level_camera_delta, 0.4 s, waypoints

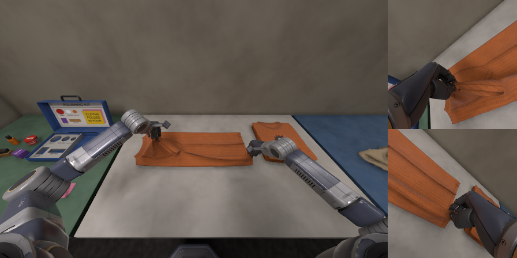R 312 579 425, 0 100 3, -1 -3 100, 0, tips 15 52 119, 22 59 126, 2 56 125, -13 50 121, -28 52 109. L -191 492 471, 0 100 1, 0 1 -100, 0, tips 13 -49 120, 22 -57 125, 3 -56 125, -13 -51 122, -28 -53 109. Base. Head 0 42. Camera 1449, 0 67 74, 100 0 0

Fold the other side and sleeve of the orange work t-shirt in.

R500509513500500500500t506525484i497474488m502489494r500500500l500500500 L500524539501500500500t508471482i497522490m502511495r500500500l500500500
